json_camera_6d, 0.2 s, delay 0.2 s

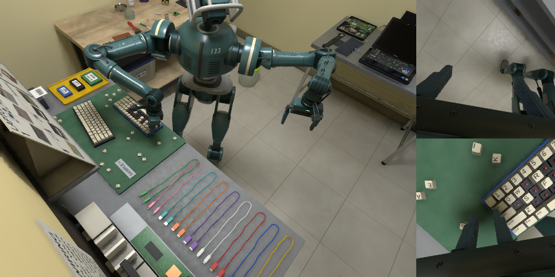R -278 -46 1210, -24 63 74, -30 -77 55, 26. L 374 -61 1031, -7 60 80, -97 -23 8, 110. Base. Camera 1825, 8 -60 -80
{"right": {"position": [-0.278, -0.046, 1.210], "rotation": [-0.921, 0.091, -0.379, -0.305, -0.774, 0.555], "gripper": 0.026}, "left": {"position": [0.374, -0.061, 1.031], "rotation": [-0.236, 0.766, -0.598, -0.969, -0.233, 0.085], "gripper": 0.110}, "base": [0.000, 0.000, 0.000]}

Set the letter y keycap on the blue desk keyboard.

{"right": {"position": [-0.248, 0.000, 1.196], "rotation": [-0.959, -0.257, -0.120, 0.136, -0.788, 0.601], "gripper": 0.026}, "left": {"position": [0.374, -0.061, 1.031], "rotation": [-0.237, 0.765, -0.599, -0.969, -0.234, 0.084], "gripper": 0.110}, "base": [0.000, 0.000, 0.000]}
